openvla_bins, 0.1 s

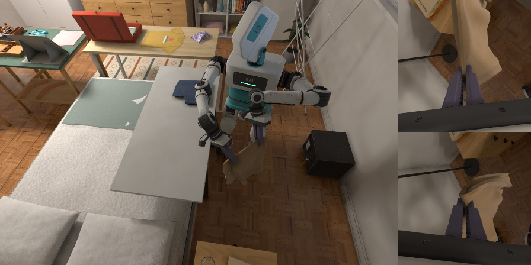R 175 143 1080, 56 76 34, -41 -11 91, 7. L 313 53 1139, 17 88 45, -58 -28 76, 7. Base. Camera 2039, -4 -60 -80

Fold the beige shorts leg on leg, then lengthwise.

128 128 128 128 128 128 11 128 128 128 128 128 128 11 128 128 116
